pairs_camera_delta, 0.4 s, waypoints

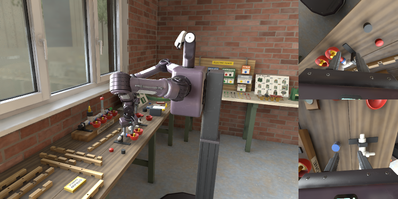R -139 103 1775, -2 96 27, 95 10 -30, 50. L -137 217 1368, -8 83 55, -91 17 -38, 40. Base. Camera 692, 2 -96 -27

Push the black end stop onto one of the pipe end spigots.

R: position x=+0 y=+0 z=+0 rotation rx=+0.0 ry=+0.0 rz=+0.0 | L: position x=-27 y=+55 z=-57 rotation rx=+14.4 ry=+9.8 rz=+12.6 grip=+8 | base forward=+0 left=+0 turn_left=+0.0
